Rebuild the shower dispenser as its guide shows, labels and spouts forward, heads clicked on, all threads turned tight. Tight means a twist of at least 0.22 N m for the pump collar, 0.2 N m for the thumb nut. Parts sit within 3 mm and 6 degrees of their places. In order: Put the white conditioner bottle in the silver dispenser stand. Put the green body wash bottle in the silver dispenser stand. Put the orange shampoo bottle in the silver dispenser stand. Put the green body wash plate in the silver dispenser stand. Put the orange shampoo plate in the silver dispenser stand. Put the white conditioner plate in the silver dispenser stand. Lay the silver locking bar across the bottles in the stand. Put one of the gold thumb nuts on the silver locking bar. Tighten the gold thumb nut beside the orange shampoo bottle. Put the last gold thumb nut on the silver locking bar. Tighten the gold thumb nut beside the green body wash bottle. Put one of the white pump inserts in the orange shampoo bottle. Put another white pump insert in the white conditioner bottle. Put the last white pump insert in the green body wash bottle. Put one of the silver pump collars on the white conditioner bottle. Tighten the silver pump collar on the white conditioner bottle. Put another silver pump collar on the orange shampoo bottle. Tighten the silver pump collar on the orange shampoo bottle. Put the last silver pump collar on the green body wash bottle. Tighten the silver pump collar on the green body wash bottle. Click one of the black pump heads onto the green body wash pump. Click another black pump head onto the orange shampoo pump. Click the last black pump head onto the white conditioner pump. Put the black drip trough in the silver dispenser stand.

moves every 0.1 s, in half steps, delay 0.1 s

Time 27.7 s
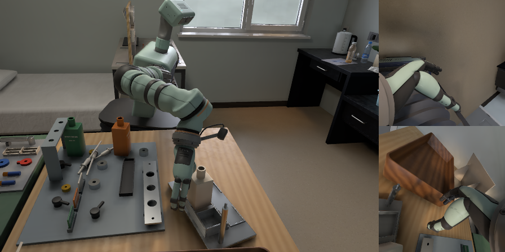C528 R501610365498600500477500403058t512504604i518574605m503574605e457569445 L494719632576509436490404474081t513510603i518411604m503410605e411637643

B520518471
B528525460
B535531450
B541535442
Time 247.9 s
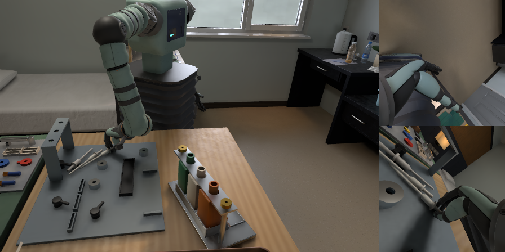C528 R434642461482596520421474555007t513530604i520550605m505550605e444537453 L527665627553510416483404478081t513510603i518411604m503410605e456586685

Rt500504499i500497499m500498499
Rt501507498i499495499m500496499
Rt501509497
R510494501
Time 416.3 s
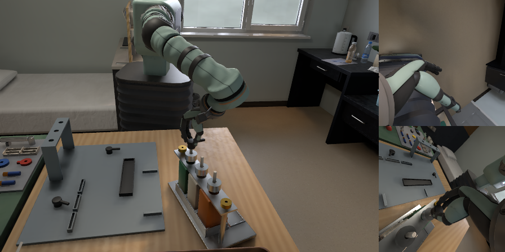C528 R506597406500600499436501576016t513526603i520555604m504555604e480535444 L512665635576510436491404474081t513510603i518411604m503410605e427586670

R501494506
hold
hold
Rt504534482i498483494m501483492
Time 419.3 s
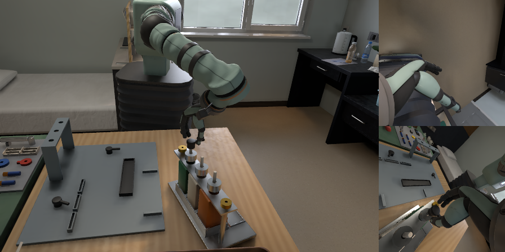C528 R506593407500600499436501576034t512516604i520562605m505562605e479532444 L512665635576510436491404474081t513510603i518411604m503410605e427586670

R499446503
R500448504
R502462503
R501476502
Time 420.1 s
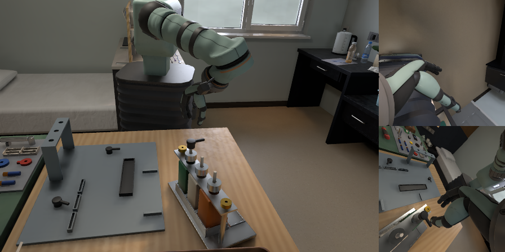C528 R506580407500600499436501576034t512516604i520562605m505562605e478525445 L512665635576510436491404474081t513510603i518411604m503410605e427586670

B500501496
B498503483
B497505465
B496508450
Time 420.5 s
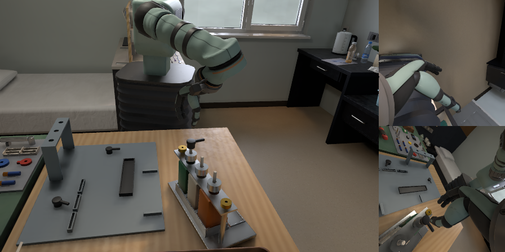C528 R497581406500600500440500580034t512516604i520562605m505562605e470525446 L515665634573510432489404475081t513510603i518411604m503410605e432586673

B495510441
B495510438
B495509441
B496508450
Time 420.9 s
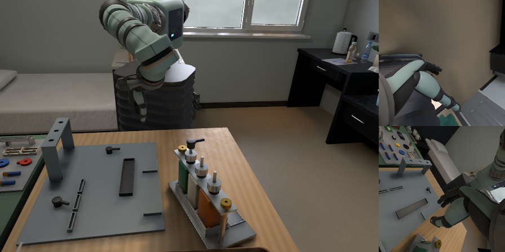C528 R463580409500600499455501589034t512516604i520562605m505562605e445525453 L522665630559509420485404477081t513510603i518411604m503410605e448586683

B497506465
B499503484
hold
hold
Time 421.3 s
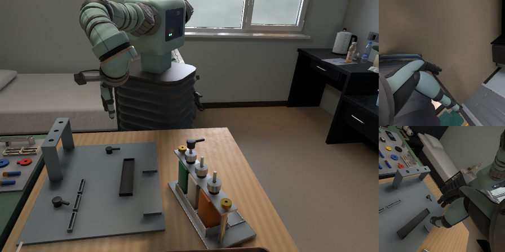C528 R451580412500600499461501592034t512516604i520562605m505562605e436526456 L525665628554510416483404478081t513510603i518411604m503410605e454586686

hold
hold
hold
R498500504500496500500t500498500i500502500m500502500
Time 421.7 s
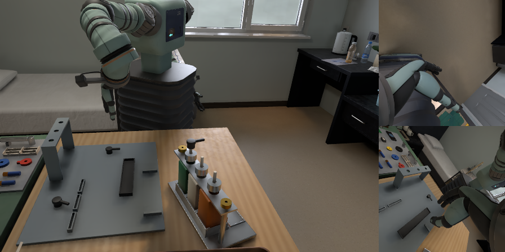C528 R452580411500600499461501592034t512516604i520562605m505562605e436525456 L525665628554510416483404478081t513510603i518411604m503410605e454586686

R494506499500490500500i500503500m500503500
R492512495500484500500
R489516493500480500500
R483522492500472500500
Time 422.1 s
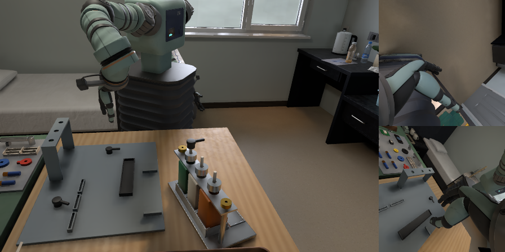C528 R449583410501600500451500587039t512514604i520565605m506565605e436527456 L525665628554510416483404478081t513510603i518411604m503410605e454586686

R479526489498468501500
R479526489498466501500
R478528490500464500500
R476528489500464500500
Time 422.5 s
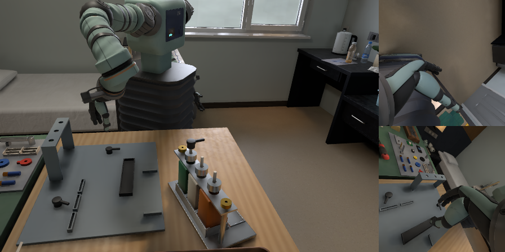C528 R444590408501600500430500572039t512514604i520565605m506565605e435528456 L525665628554510416483404478081t513510603i518411604m503410605e454586686

R476530489498464501500
R476530489498464501500
R477528486500464500500
R478528488500464500500
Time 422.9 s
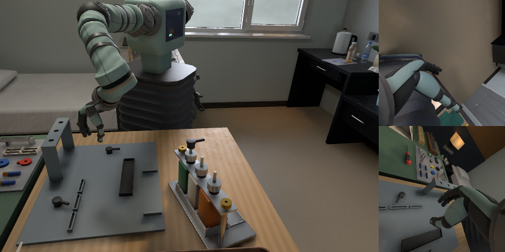C528 R439598404501600500413500550039t512514604i520565605m506565605e433529457 L525665628554510416483404478081t513510603i518411604m503410605e454586686

R476528489498464501500
R476528489498464501500
R476528489500464500500
R476528489500464500500
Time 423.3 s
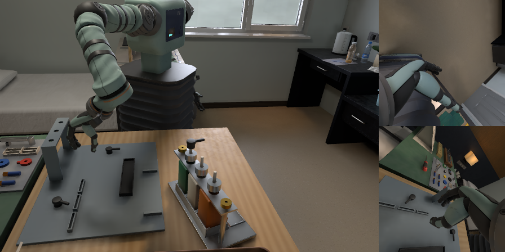C528 R433605402500600500403500524039t512514604i520565605m506565605e430528457 L525665628554510416483404478081t513510603i518411604m503410605e454586686

R476530489498464501500
R476530489498464501500
R476528489499464498500
R476528489499464498500
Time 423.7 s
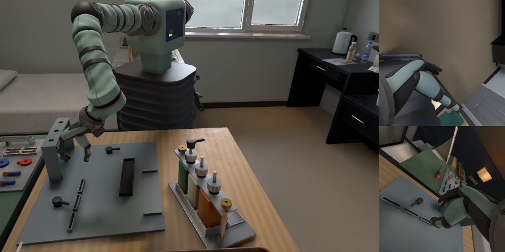C528 R427612399501600500400501496039t512514604i520565605m506565605e428528458 L525665628554510416483404478081t513510603i518411604m503410605e454586686

R475528487500464500500
R476528489500462500500
R476528489498462501500
R476528489498464501500
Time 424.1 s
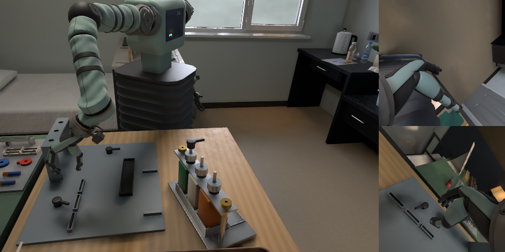C528 R421619396500600500405500468039t512514604i520565605m506565605e426528459 L525665628554510416483404478081t513510603i518411604m503410605e454586686

R478530488500464500500
R478528488500466500500
R478526488497466499500
R480524491497470499500
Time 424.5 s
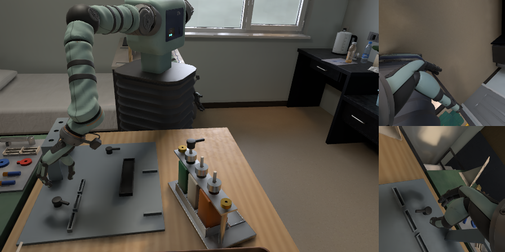C528 R416626393501600500417501444039t512514604i520565605m506565605e424531459 L525665628554510416483404478081t513510603i518411604m503410605e454586686

R484520493500476500500
R490514495500484500500
R496510498498490501500
R500506500
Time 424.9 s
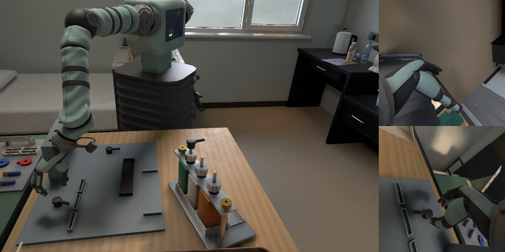C528 R413630391500600500426500433039t512514604i520565605m506565605e423534459 L525665628554510416483404478081t513510603i518411604m503410605e454586686

R502502499500498500500
hold
hold
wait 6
R503508501
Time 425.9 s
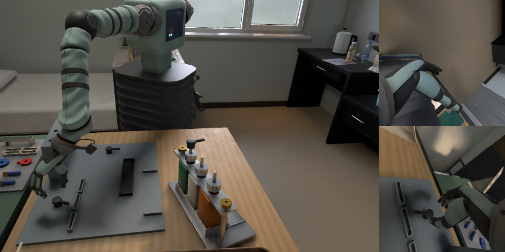C528 R413631391501600500426501433039t512514604i520565605m506565605e423535459 L525665628554510416483404478081t513510603i518411604m503410605e454586686

R504518502
R503526501498498501500
R503530501
R503524501
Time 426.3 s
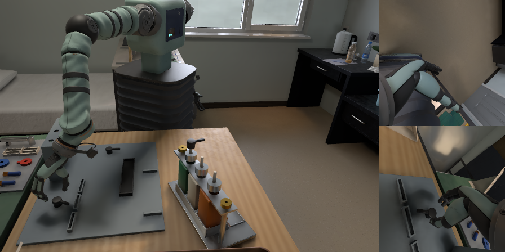C528 R413636391500600500427500432039t512514604i520565605m506565605e423540459 L525665628554510416483404478081t513510603i518411604m503410605e454586686

R501516502
R501508502
hold
hold
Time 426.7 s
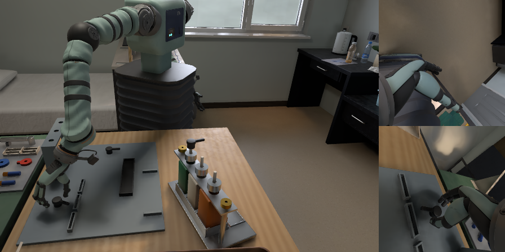C528 R413640391500600500427500432039t512514604i520565605m506565605e423543459 L525665628554510416483404478081t513510603i518411604m503410605e454586686

R504496502
hold
Rt500503500i500497500m500497500
Rt500509500i500492500m500491500
Rt500502500i500499500m500499500
Rt501508499i500497499m500497499
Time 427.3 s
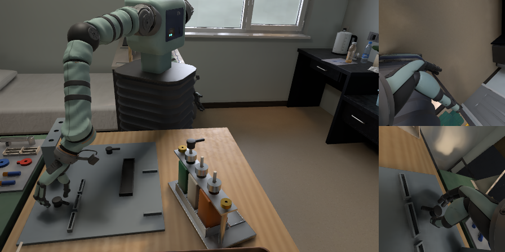C528 R413640391500600499427500432030t512518604i520561605m506560606e423543459 L525665628554510416483404478081t513510603i518411604m503410605e454586686

Rt500502500i500496500m500496500
Rt500503500
Rt500502500m500495500
Rt500503501i500496500m500497500
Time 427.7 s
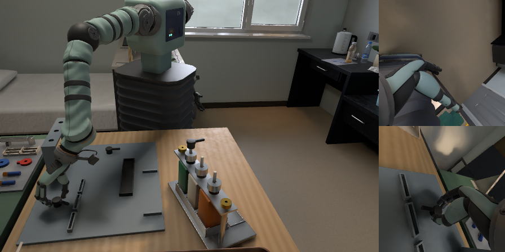C528 R413640391500600499427500432023t513521604i520557605m506557606e423543459 L525665628554510416483404478081t513510603i518411604m503410605e454586686

Rt500503500i500498500m500497499
Rt501509498i500495499m500494498
R503496501t501512496i499495498
R503486501t501513496i499493498m499492497
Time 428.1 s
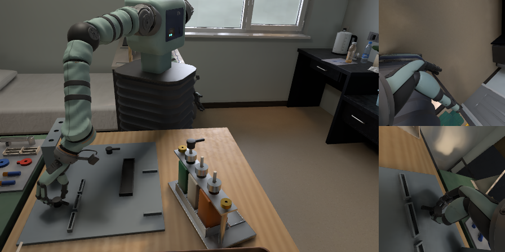C528 R413640391500600499427500432019t513523604i520555605m506555605e423543459 L525665628554510416483404478081t513510603i518411604m503410605e454586686

R503472501t501511497m499493498
R506454501500498500500
R508438502500496500500t501512497m500493498
R512420500501492502500
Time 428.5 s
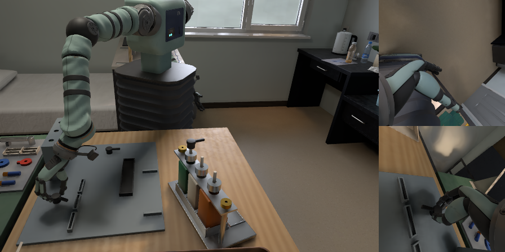C528 R414633391500600499427500431018t513524604i520555605m505554605e423534459 L525665628554510416483404478081t513510603i518411604m503410605e454586686

R514408500501490502500
R516398499500490500500
R519394500502488499500
R525394499502486499500t500511497i499495499m500494498
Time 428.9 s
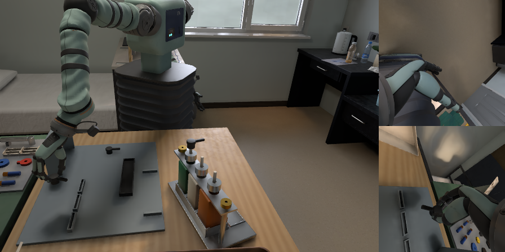C528 R416613391500600499433499426018t513524604i520554605m505554605e424515462 L525665628554510416483404478081t513510603i518411604m503410605e454586686

R533400496500486500500t500510497
R555416494501484502500t500509498m500495498
R579438491503482501500i500496499
R596466487502482499500t500508498
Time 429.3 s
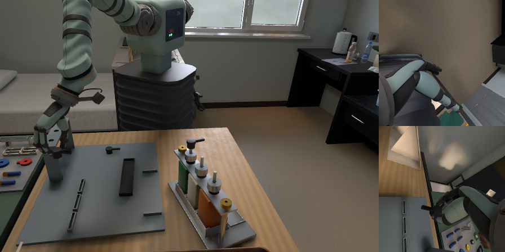C528 R426593390500600500442499419018t513523604i520554605m505554606e427504467 L525665628554510416483404478081t513510603i518411604m503410605e454586686

R605488487500482500500t500507498i500497499m500496498
R606496485500482500500t500506499m500497499
R606498485499482498500
R606498488499484498500t500508498m500496499
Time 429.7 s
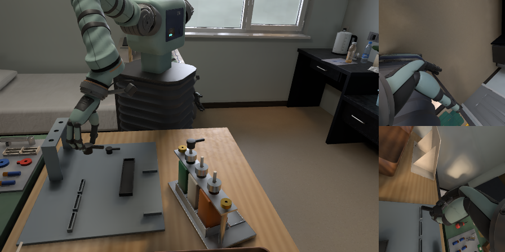C528 R448591386500600500454500411019t513523604i520554605m505554605e427511463 L525665628554510416483404478081t513510603i518411604m503410605e454586686

R606496488499484498500t500509498
R607498487500482500500
R607500487498482501500t501508498
R606500485497482499500
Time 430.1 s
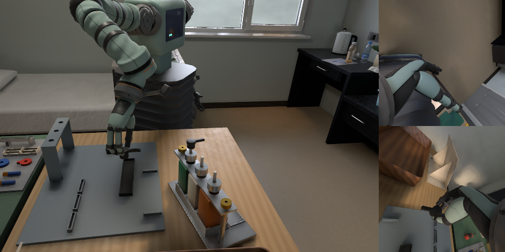C528 R471591383500600501465500406019t512523604i520554605m506554606e431529457 L525665628554510416483404478081t513510603i518411604m503410605e454586686

R607498487499482498500
R607498487500482500500t501506498
R606498488498482501500
R604500489497484499500t501507498e589522496
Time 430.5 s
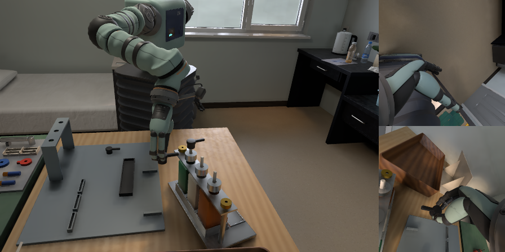C528 R494591380500600501478501402019t513523604i520554605m506554606e448541454 L525665628554510416483404478081t513510603i518411604m503410605e454586686

R597500489499484498500t501509498i499496499m500495498e593508501
R585496489497486499500t501513497i499495499m500494498e587504507
R570498492497488499500i499494498m500493497e577502511
R546500495497492499500
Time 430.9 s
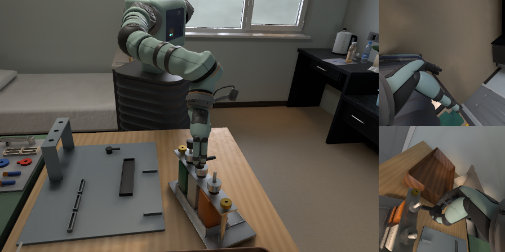C528 R515591378500600500489500401018t513524604i520555605m506554606e467542455 L525665628554510416484404478081t513510603i518411604m503410605e454586686

R527502497499496498500t501511497
R512502497499498498500t500509498i499496499m499495498
R504500500t500508498i499497500
R501496502m499496499
